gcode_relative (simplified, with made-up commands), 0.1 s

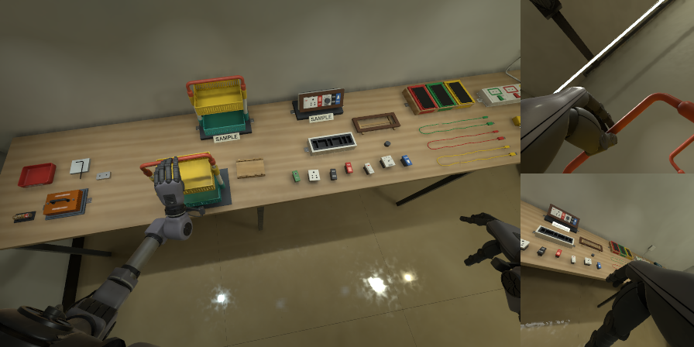R 481 -484 324, 0 0 -100, 100 0 0, 96, tips 15 -12 123, 26 105 124, 5 106 125, -16 106 122, -40 102 103. L 422 393 301, 87 49 4, -2 11 -99, 8, tips 15 -35 125, 21 -59 126, 5 -57 124, -11 -55 121, -29 -53 109. Base. Head 20 66. Camera 216 20 937, 38 14 -91, 34 -94 0

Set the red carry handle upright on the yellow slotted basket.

T2 G91 G1 X-0.6 Y0.2 Z-3.2 A0.1 B0.6 C-0.2 S0.0
